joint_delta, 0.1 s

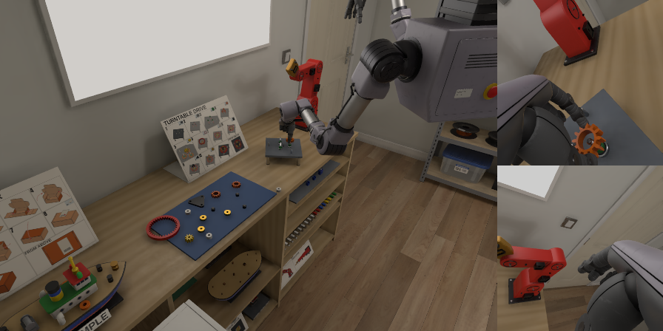R joints 78 -23 73 161 115 -173, 622 38 644, 0 0 -100, 100 0 0, 96, tips 15 -12 123, 26 105 124, 5 106 125, -16 106 122, -40 102 103. L joints 14 11 84 23 -63 -22, 555 312 108, 0 0 -100, -95 32 0, 18, tips 14 -24 124, 22 -69 125, 5 -45 63, -12 -42 56, -28 -39 51. Torso joints 762. Base. Camera -838 778 891, 82 -15 -54, -18 -98 0

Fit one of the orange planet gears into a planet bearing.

L500498489500510496485t503485497i499515496m500500500r500500500l500500500 B500500500
